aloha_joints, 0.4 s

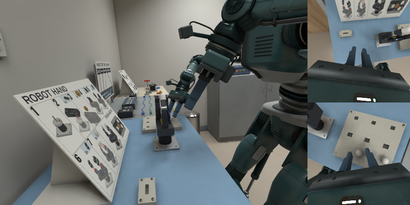R joints 60 63 -88 128 -140 53 45, 420 -171 52, 49 30 -82, 53 -85 0, 40. L joints 78 75 -72 132 -106 73 39, 425 247 205, 47 -17 -86, -34 -94 0, 18. Torso joints 386. Base. Camera 520 631 301, -2 -97 -22, -100 4 -8
[1.361, 1.304, -1.248, 2.312, -1.853, 1.277, 0.685, 0.16, 1.056, 1.105, -1.528, 2.237, -2.440, 0.917, 0.788, 0.36, 0.386, 0.000, 0.000, 0.000]

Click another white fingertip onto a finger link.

[1.362, 1.304, -1.247, 2.311, -1.852, 1.278, 0.685, 0.16, 1.039, 1.077, -1.552, 2.199, -2.483, 0.891, 0.805, 0.36, 0.386, 0.000, 0.000, 0.000]
